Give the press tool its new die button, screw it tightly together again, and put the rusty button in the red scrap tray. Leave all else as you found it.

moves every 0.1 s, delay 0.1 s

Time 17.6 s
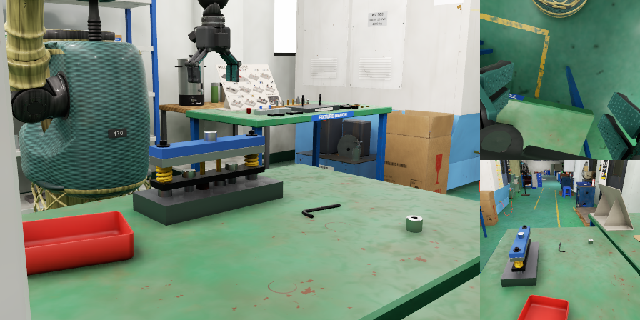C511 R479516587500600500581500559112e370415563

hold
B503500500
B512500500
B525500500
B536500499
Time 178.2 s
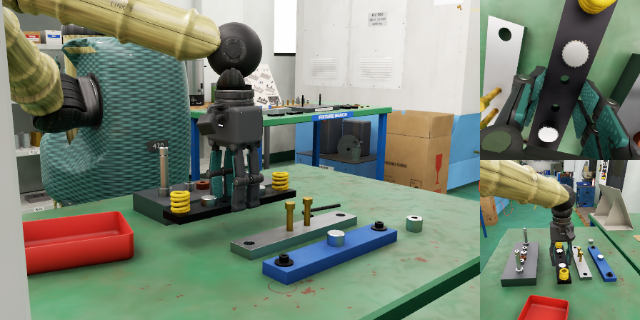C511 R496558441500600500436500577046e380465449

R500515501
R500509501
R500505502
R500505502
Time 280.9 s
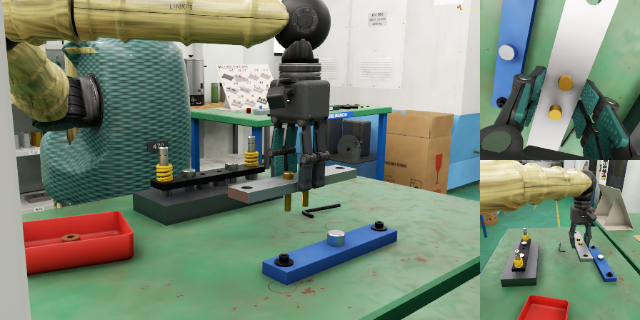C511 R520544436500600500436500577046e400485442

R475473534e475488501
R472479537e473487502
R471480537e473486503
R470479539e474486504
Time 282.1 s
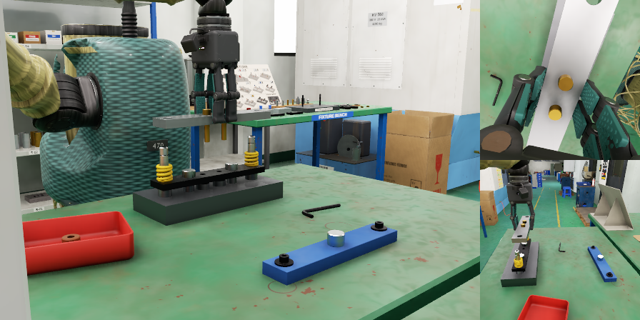C511 R485526480500600500436500577046e370470447

R497512505
R499505502500500500500
hold
hold
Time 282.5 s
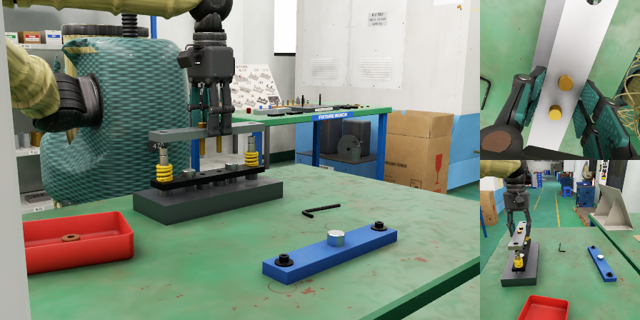C511 R483532482500600500436500577046e369471446

hold
hold
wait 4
R500497501
R500499501
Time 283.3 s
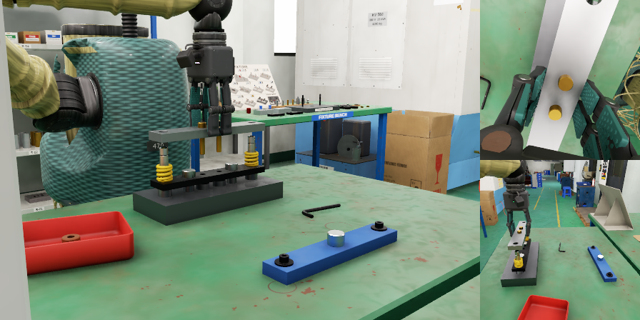C511 R483532482500600500436500577046e368471446

R500500500
R500501500e499506497
R500501500e500506497
R500501501e500503499
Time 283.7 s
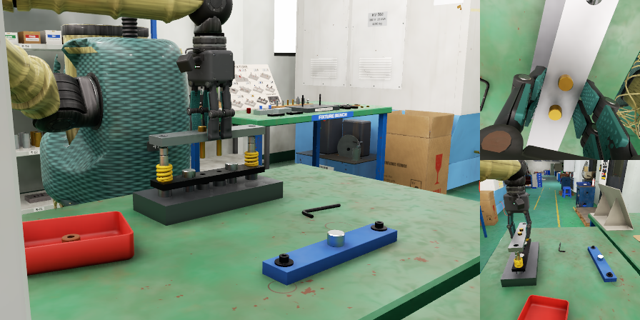C511 R483534482500600500436500577046e369473446

R500501501
R500501501
R500501501
R500501501
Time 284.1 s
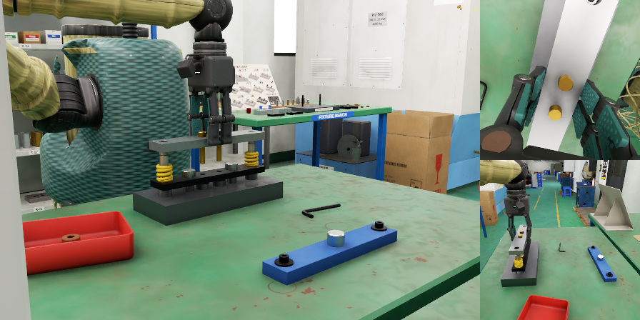C511 R483537482500600500436500577046e369474445

R500502501
R500501501
R500501501
R500500501
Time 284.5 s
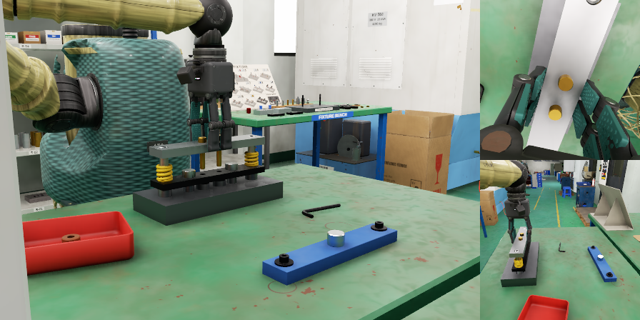C511 R483539482500600500436500577046e369475445

R500501501
R500501501
R500501501
R500500501
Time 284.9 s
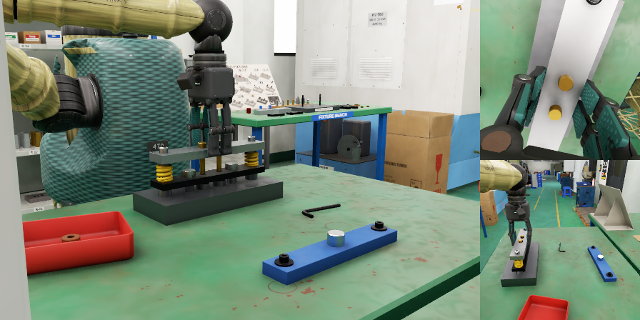C511 R483542482500600500436500577046e369476444

R500501501
R500500501
hold
hold
R500497501
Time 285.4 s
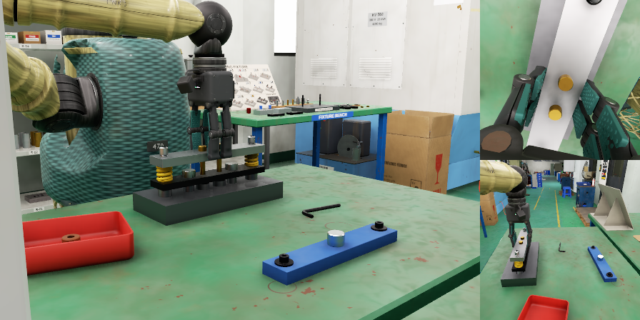C511 R483543482500600500436500577046e369476444

R500500501500500500514
hold
hold
R500500500
R500498500
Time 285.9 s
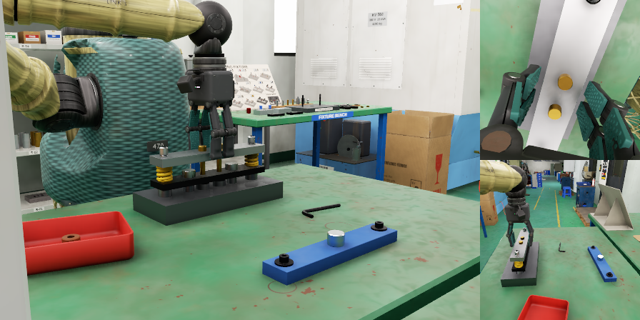C511 R483543482500600500436501577060e369476444

R500490501
R501480500500500500504e499494502
R505470494e501492503
R511467485e504490504
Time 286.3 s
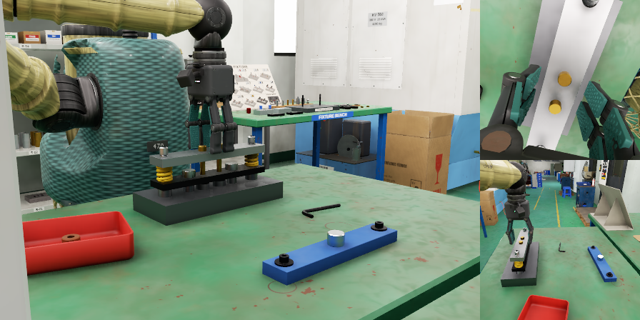C511 R483539482500600500436500577060e369475445

R520480474e512495502
R528496464e519503498
R531509458e523509495
R530514457e523512494
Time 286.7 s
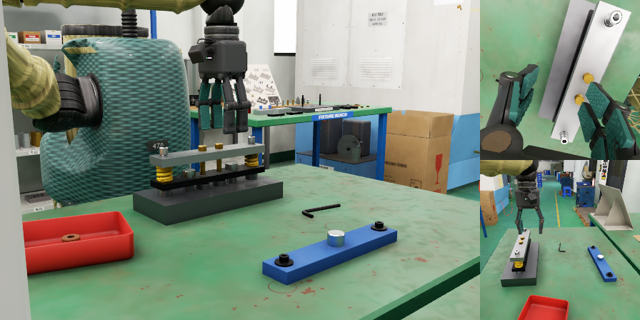C511 R491530471500600500436500577064e374473445

R530516459e524512495
R530518460499499500500e526512496
R530519460e526513496
R530519459e527514496
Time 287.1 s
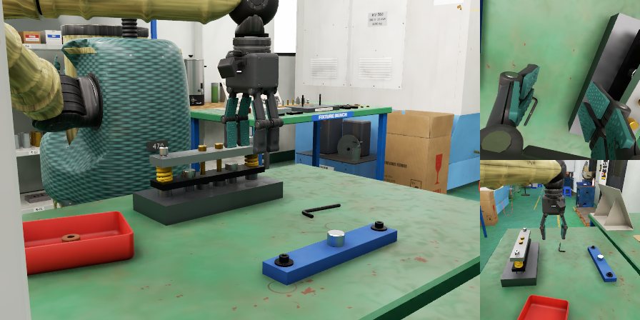C511 R504537453499600501436499577064e385478443

R530519459e528514497
R530519460e529514499
R530519460e530515500
R529519460e531517500
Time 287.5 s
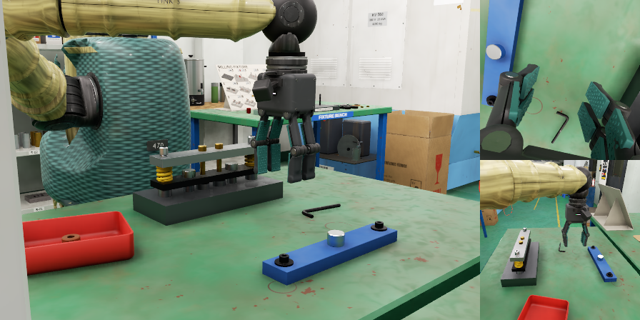C511 R517544436499600501436499577064e397484442

R528518461e531514502
R526517465e530514503
R520513473e524512503
R514509482e517510502
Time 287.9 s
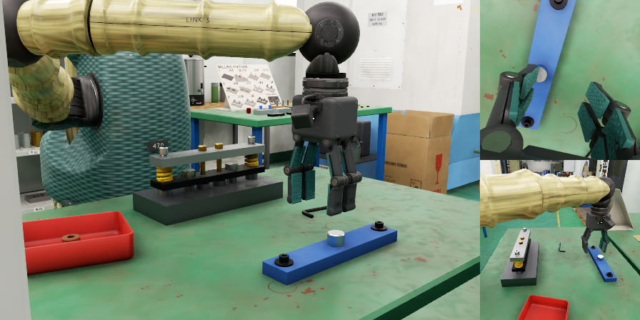C511 R529552419499600501436499577064e411491443

R507504491e507503502
Re501499501
hold
hold
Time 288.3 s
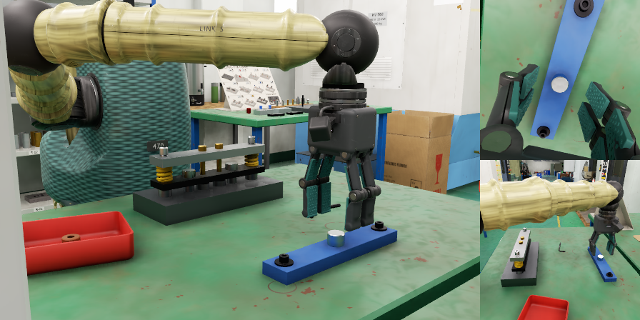C511 R533554415500600501436499577064e416493444

hold
R500500500
R500500500
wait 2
R500508499500500500497
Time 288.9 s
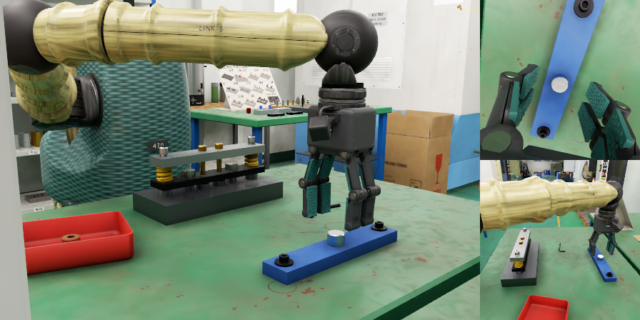C511 R533554414500600500436500577064e416493443

R499516499500500500497
R499523499e498513496
R500523500
R500519500
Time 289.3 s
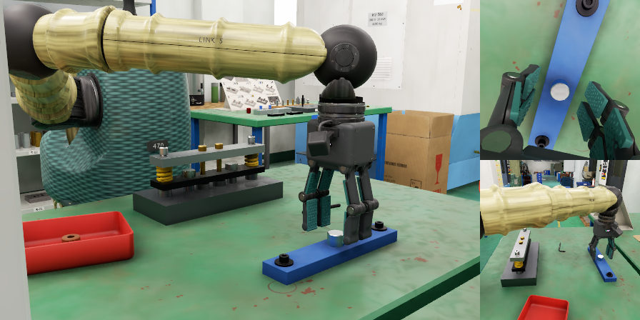C511 R532560414500600500436500577061e416496443

R501513500
R500506500
R500502501
hold
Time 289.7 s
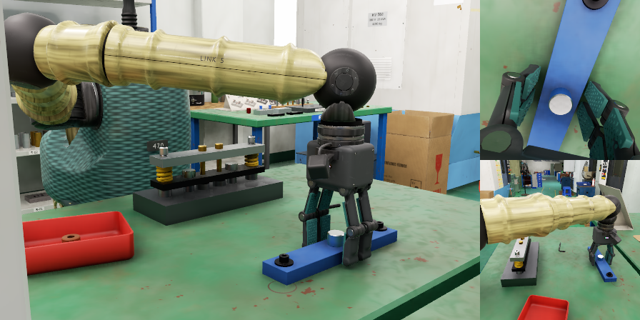C511 R533566414500600500436500577061e416498442

hold
R500500500500500500460
R500500500500500500460
R500500500500500500460
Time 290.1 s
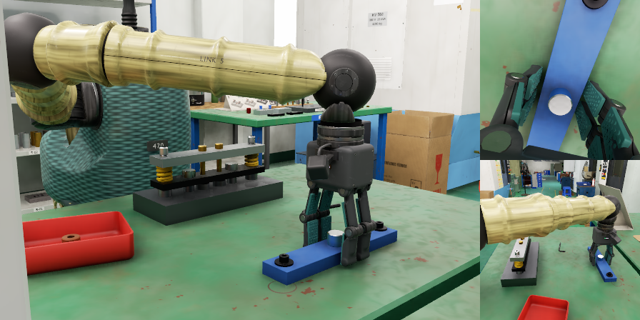C511 R532567414500600500436500577047e416498442

R500499500500500500490
R500499500500500500490
R500499500500500500490
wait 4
R500491500
R500482500
R500469501e499488503
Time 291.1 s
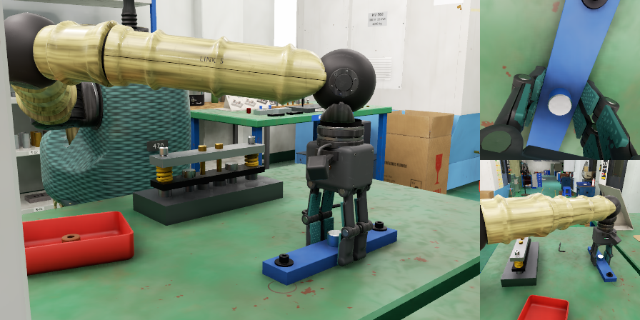C511 R532567414500600500436499577046e416498442

R499459504e497483504
R494453510e491481503
R488456518e484480501
R480465527e476481499
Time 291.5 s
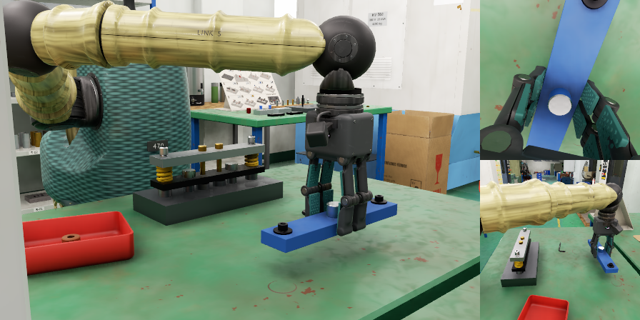C511 R531554415500600500436500577046e414493443

R475474535e468480499
R473478539e467483499
R472478540
R471478540
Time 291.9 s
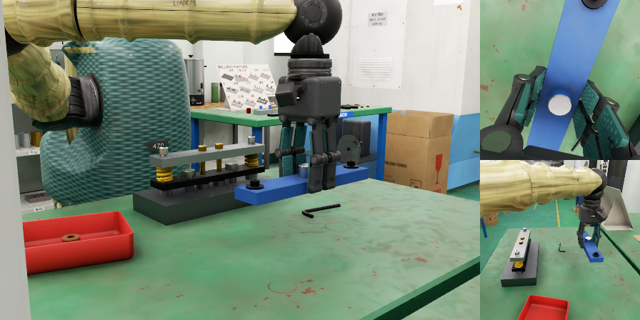C511 R522543429500600500436500577046e402485442

R471477540e470486501
R472477540
R472478540
R472479540e474488504
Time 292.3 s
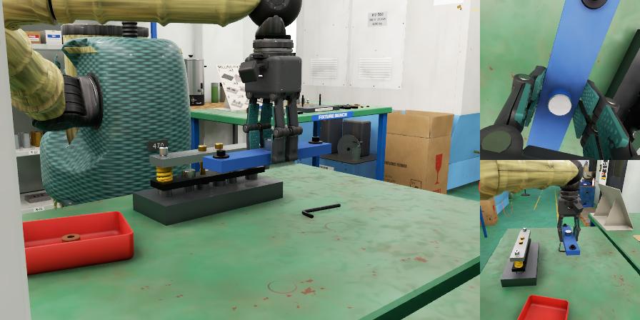C511 R509536445500600499436500577046e389479443

R472478540e475490504
R472478540e476489505
R472479540
R471481541
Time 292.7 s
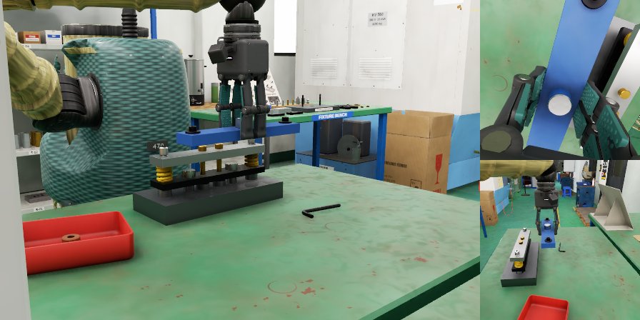C511 R497529462500600500436500577046e378474445

R472485540e479491505
R477496533
R483508524501500500500
R491513513
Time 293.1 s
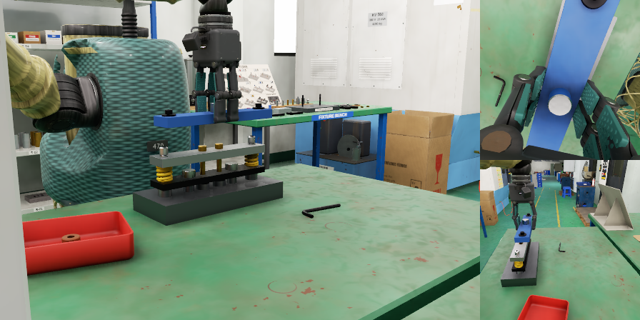C511 R486525478500600499436501577046e369470447

R497511506
R499505502
R500498501
hold
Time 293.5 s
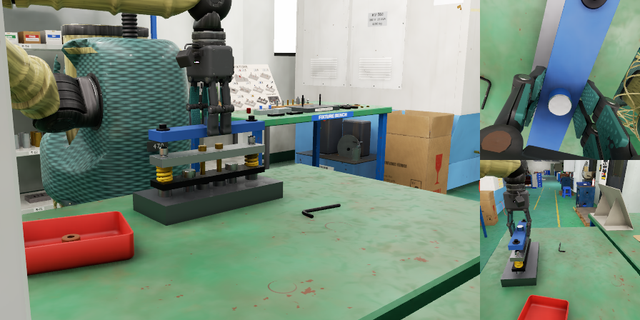C511 R483532481500600500436500577046e368472446

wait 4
R500495502
hold
hold
R500494501
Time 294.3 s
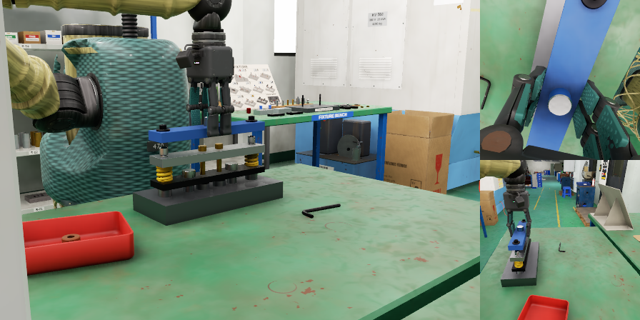C511 R483532481500600500436500577046e368472446

hold
R500496501
R500498501
R500500501e501504498
R500501501
R500501500
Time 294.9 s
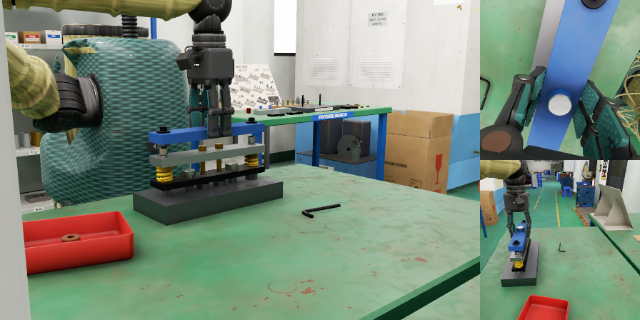C511 R483533482500600500436500577046e368473446

R500500501
R500500501
R500501501
R500501501
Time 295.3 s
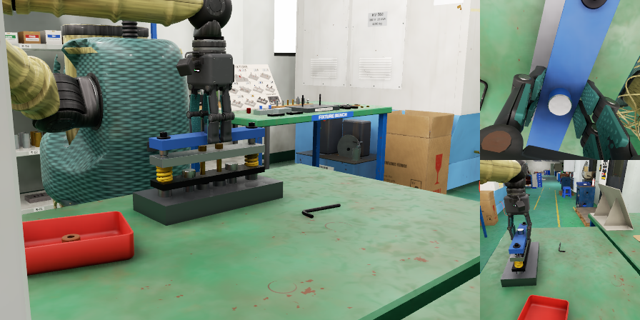C511 R483536481500600500436500577046e368474445

R500500501
R500500501
R500500501
R500500501
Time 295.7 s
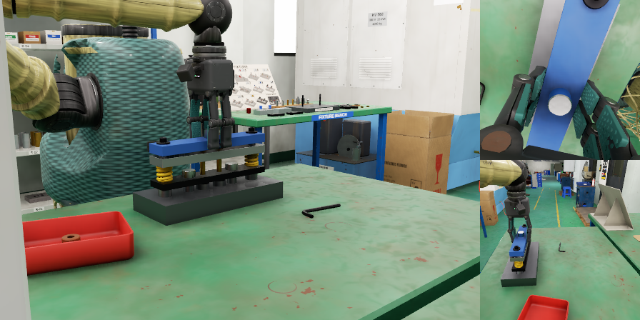C511 R483538481500600500436500577046e369475445

R500498501
hold
hold
R500496500
R500499500500500500514
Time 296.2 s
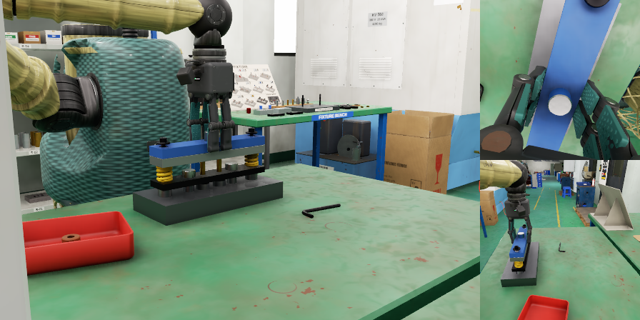C511 R483539482500600500436500577046e369475445

hold
hold
hold
R500499501
R500491501
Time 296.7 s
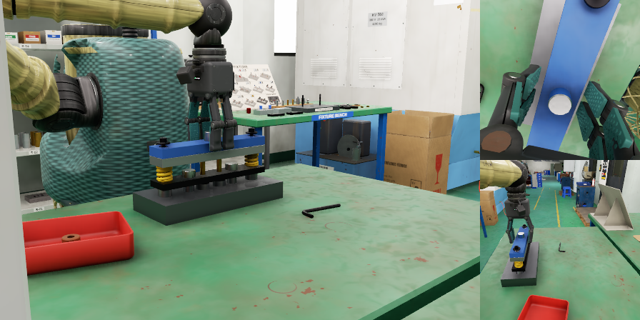C511 R483539481500600500436500577060e369475445

R500481500e498494503
R499469499500496500500e496492504
R496463498500489500484e494492504
R492471494500474500500e491501500
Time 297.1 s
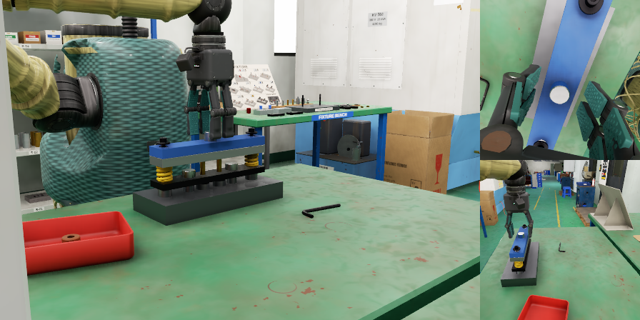C511 R483531481500600500434500575060e368472446

R488484490500461500500e488512496
R486495488500454501500e487519493
R486499488500453501500e488520493
R486499489500454500500e487519494
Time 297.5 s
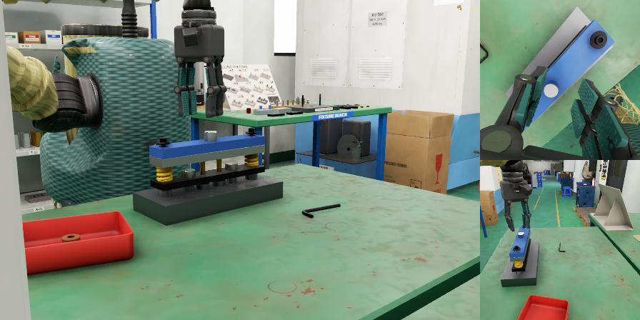C511 R478523477500600500406500533044e363476445

R486499489500454500500e487519494
R485500488499453500500e487519495
R486500489499453500500e488518496
R486499489500454501500e488516497
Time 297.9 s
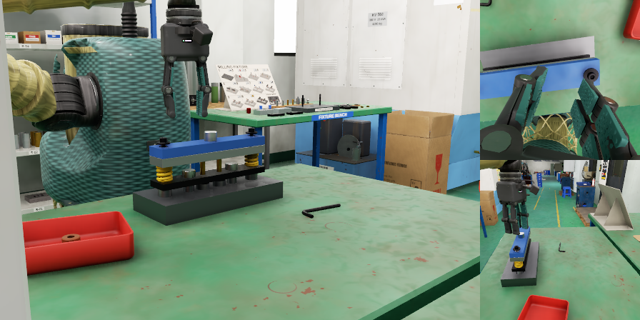C511 R472523472501600500406500465044e357484442

R487499489500454501500e489515497
R488500489500456500500e489515498
R488500490500460500500e490514498
R490499493500470500500e492510499
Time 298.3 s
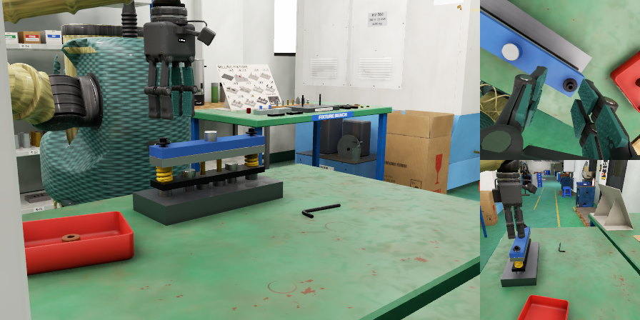C511 R466522467500600500449500414044e352491441

R494499496500480501500e495506499
R498500498500490501500
hold
hold
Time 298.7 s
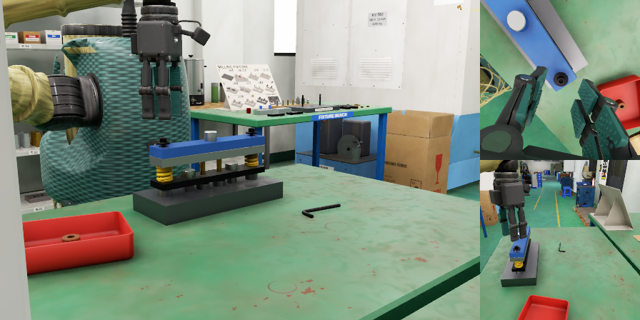C511 R463522465500600500480500402044e349495441

R500500501500500500500
R500501501500500500473
R500507500
R500514500
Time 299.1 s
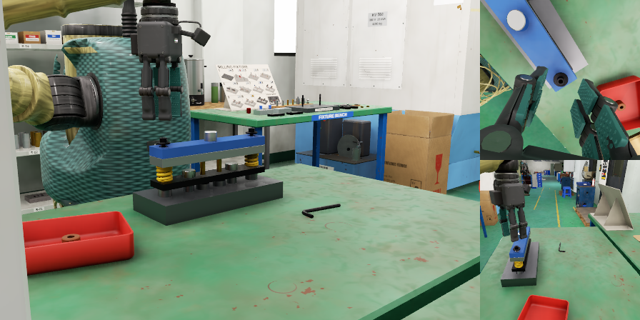C511 R463523465500600500480500402038e349495441

R500518500
R500519500
R500516501
R500512501
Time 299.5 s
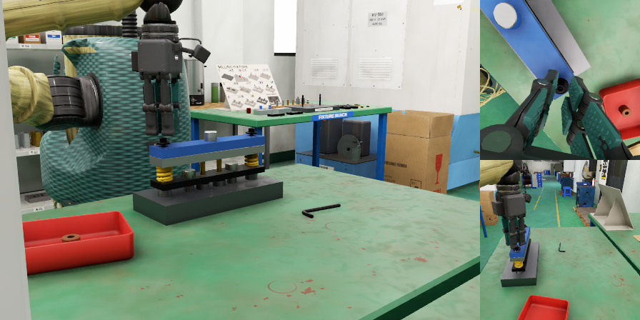C511 R463531465500600500480500402017e348497440

R501506500
hold
hold
R500499501500500500483
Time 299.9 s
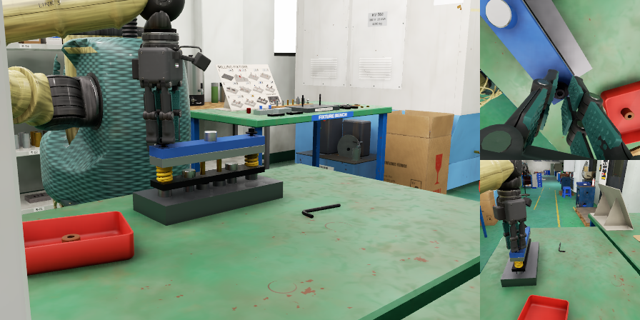C511 R463533465500600500480500402017e348498440

hold
hold
hold
hold
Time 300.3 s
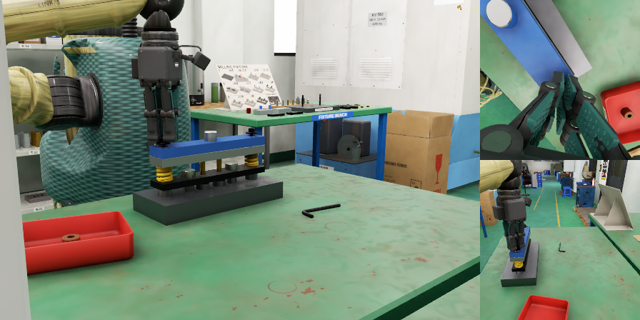C511 R463533465500600500480500402004e348498440

hold
R500501501500521500500e499500500
R500501501500543500500
R500501501500552500500e498492503
R500501501500553500500
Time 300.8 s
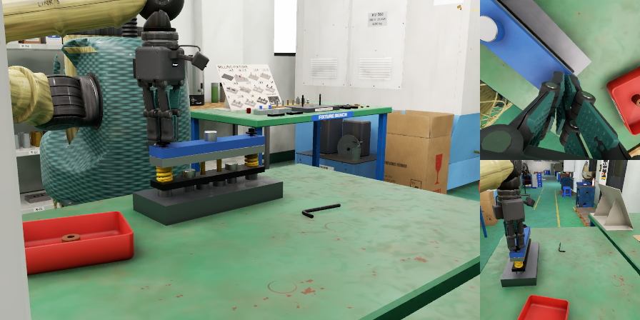C511 R463533465500600500451500413003e347497440

R500501501500553500500e498492503
R500501501500553500500
R501501501500553500500e498490503
R500501501500552500500
